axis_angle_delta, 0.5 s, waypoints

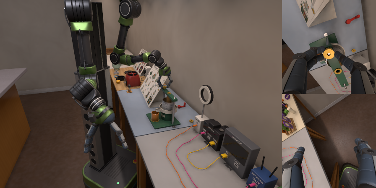R 461 -519 292, 36 -36 -86, -89 -42 -19, 126, tips 0 -75 146, 12 74 147, -12 74 147. L 358 244 239, 4 5 -100, 95 32 5, 24, tips 0 22 146, 12 -19 146, -12 -19 146. Base. Camera 833 -878 745, -47 77 -43, 86 52 0

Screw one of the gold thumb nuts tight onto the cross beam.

right position: 0.0 0.0 0.0
left position: 0.0 0.0 -0.1; gripper: 3.9; thumb: 0.0 0.7 0.0; index: 0.0 -0.9 0.0; middle: 0.0 -0.8 0.0
base: 0.0 0.0 0.0
